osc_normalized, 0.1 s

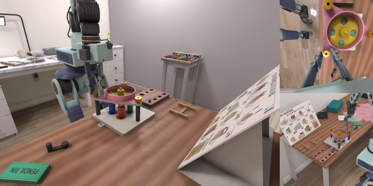R 390 -173 911, 0 0 -100, 95 30 0, 34. Base. Camera 895 -495 1153, -59 70 -40, 76 65 2

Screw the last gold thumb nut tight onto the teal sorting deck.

[0.000, 0.000, 0.000, 0.004, -0.004, 0.208, 0.51, 0.000, 0.000, 0.000]
